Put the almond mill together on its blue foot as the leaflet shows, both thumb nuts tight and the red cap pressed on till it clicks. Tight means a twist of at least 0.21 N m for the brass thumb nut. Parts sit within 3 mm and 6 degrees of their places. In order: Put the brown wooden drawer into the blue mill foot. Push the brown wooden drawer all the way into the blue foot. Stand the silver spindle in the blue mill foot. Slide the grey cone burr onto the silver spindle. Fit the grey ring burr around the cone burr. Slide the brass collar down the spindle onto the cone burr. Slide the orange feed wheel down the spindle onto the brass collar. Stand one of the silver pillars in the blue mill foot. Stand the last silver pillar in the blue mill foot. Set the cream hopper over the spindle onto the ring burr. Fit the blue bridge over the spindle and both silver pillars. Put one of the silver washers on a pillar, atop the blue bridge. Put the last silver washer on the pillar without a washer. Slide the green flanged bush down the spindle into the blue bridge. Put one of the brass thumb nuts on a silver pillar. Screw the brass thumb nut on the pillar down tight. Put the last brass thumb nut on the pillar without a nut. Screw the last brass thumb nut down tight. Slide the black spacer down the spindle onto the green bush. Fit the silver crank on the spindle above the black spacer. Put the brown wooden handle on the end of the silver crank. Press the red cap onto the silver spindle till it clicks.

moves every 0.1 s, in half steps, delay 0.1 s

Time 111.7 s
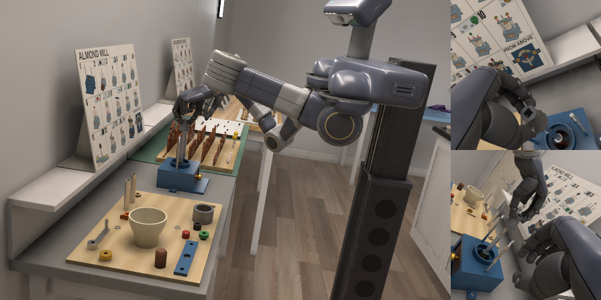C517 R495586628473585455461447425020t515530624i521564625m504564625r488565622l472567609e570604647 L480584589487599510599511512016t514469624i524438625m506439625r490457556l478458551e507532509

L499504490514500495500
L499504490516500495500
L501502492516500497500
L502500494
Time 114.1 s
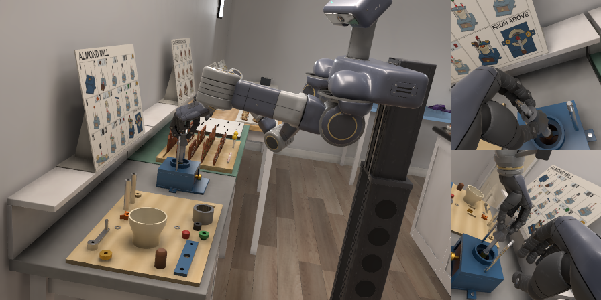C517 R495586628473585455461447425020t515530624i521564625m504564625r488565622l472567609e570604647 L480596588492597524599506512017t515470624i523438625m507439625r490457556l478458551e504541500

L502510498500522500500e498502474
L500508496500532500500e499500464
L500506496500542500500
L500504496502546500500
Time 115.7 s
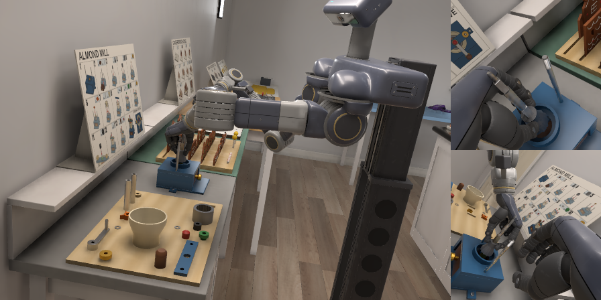C517 R495586628473585455461447425020t515530624i521564625m504564625r488565622l472567609e570604647 L479610587508597524586506449017t515470624i523438625m506439625r490457556l478458551e504550483

L502500496
hold
L504500498
hold
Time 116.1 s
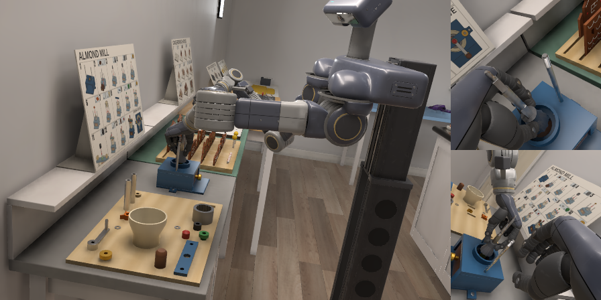C517 R495586628473585455461447425020t515530624i521564625m504564625r488565622l472567609e570604647 L479611587508597525586506449017t515470624i523438625m506439625r490457556l478458551e504551483

Lt501492498i499505499m500503499
Lt500497500i500502500m500501500
Lt500501500i500499500m500499500
Lt500502500i500498500m500498500
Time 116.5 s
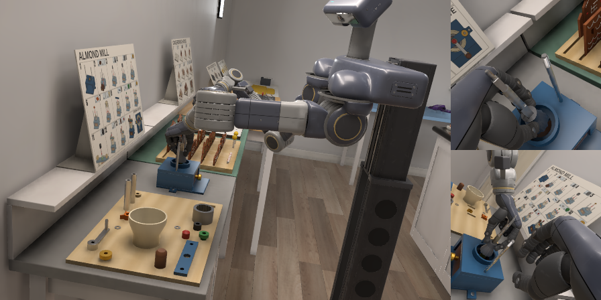C517 R495586628473585455461447425020t515530624i521564625m504564625r488565622l472567609e570604647 L480611587508597525586506449018t515471624i524437626m506439625r490457556l478458551e504551483

Lt500503500i500497500m500496500
Lt500504500i500496500m500495500
Lt500505500i500494500m500492500r500502503l501502503
Lm500494500r500503504l501503504
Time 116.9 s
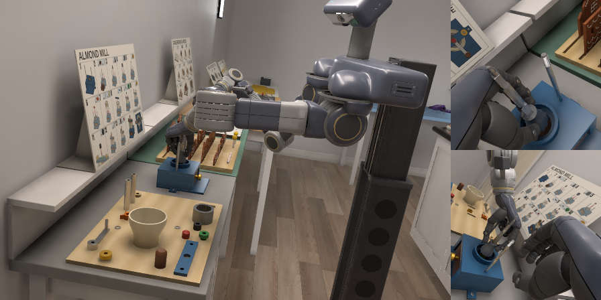C517 R495586628473585455461447425020t515530624i521564625m504564625r488565622l472567609e570604647 L480611587508597524586505449028t514475624i524432626m506432625r490457557l478458552e504551483

Lr500501505l500501503
Lr500501503l500501502
Ll500500502
Lr500500502
Lt501500500r500500502l500500502
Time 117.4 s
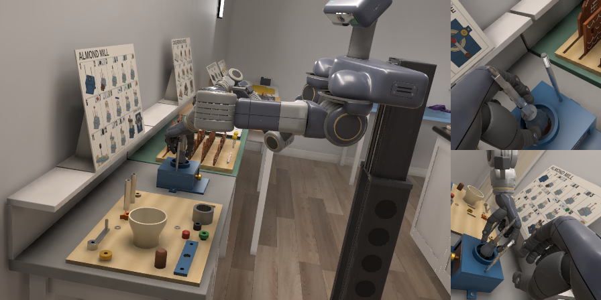C517 R495586628473585455461447425020t515530624i521564625m504564625r488565622l472567609e570604647 L480611587508597524586505449033t514477624i524429626m507429625r490460562l478460556e504551483

Lr500500502
Lr500500502l500500502
L502496498t500504500i500496500m500496500r500500502
L502476498t500513500i500487500m500488500r500500502
L502450498t500518500i500483500m500483500l501500501
L502422498e502454500
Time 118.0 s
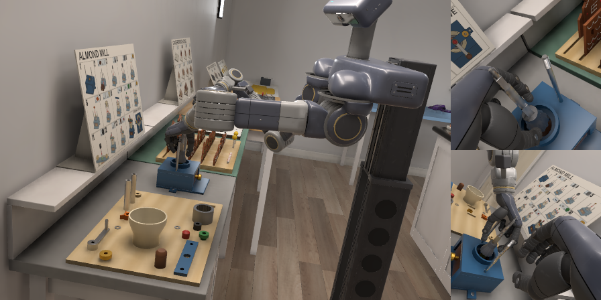C517 R495586628473585455461447425020t515530624i521564625m504564625r488565622l472567609e570604647 L479607587508597524586505449049t515485624i524421626m507421625r490460565l478460558e504549483

L502406498t500507500e504446498
L504400498e506450498
L505408492e508458493
L510432471500500498500e510470475
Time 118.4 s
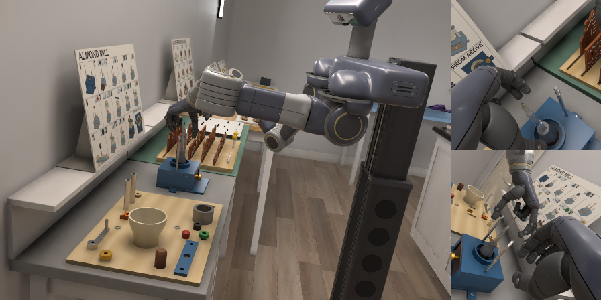C517 R495586628473585455461447425020t515530624i521564625m504564625r488565622l472567609e570604647 L480587587508597525586506449069t515495624i524412626m507411625r490460566l479460559e506537481

L518462447502500496500e514486449
L527498424502502496500e521502424
L530526410502502496500e528518410
L531542407502500494500e533528407
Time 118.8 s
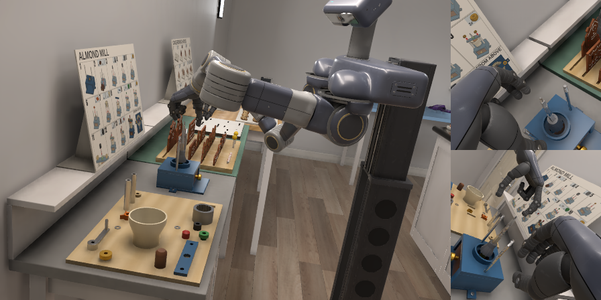C517 R495586628473585455461447425020t515530624i521564625m504564625r488565622l472567609e570604647 L484582575510596525586504449069t515495624i524411626m507411625r490460566l479460559e510537466

L532550409502500494500e540534411
L532552411502502496500e548538412
L532552411502502496500e556540416
L532552411502502494500e564538419
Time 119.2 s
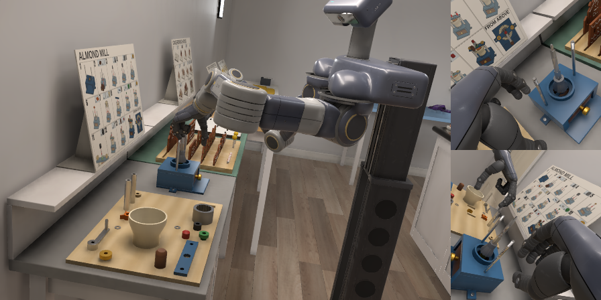C517 R495586628473585455461447425020t515530624i521564625m504564625r488565622l472567609e570604647 L490593555514595527586502449069t515495624i524411626m507411625r490460566l479460559e521545446

L532552411502502494500e573534425
Re496500502 L532554413502500494500e579532432
L532556413502500494500e586530438
L530556416502502496500e588528447
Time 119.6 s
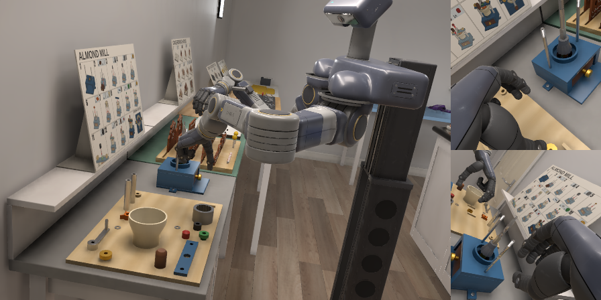C517 R495586627473585455461447425020t515530624i521564625m504564625r488565622l472567609e570604647 L497605535518594528586499448069t515495624i524411626m507411625r490460566l479460559e538552431

L528556420502502496500e587528458
L523548434502500496500e572522471
L517536453500500496500
L510518475
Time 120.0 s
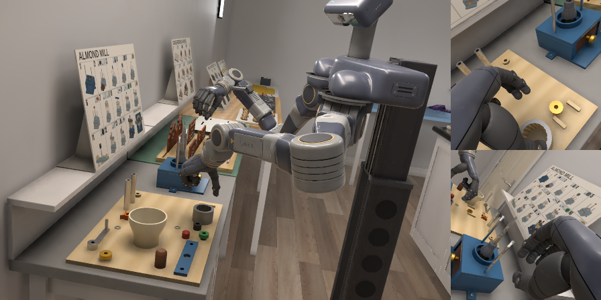C517 R495586627473585455461447425020t515530624i521564625m504564625r488565622l472567609e570604647 L502616519521593530585498448069t515495624i524411626m507411625r490460566l479460559e555557423

L503504492
L502500498500500500500
hold
hold
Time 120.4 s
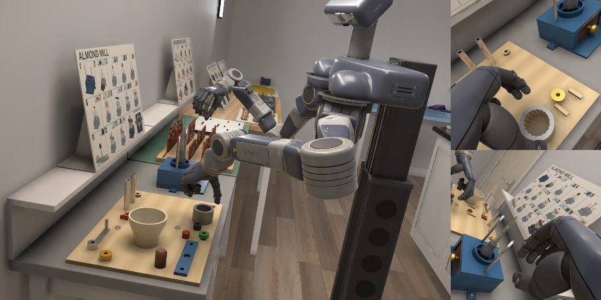C517 R495586627473585455461447425020t515530624i521564625m504564625r488565622l472567609e570604647 L503618517522593530585497448069t515495624i524411626m507411625r490460566l479460559e556557423

hold
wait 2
L500500502
hold
hold
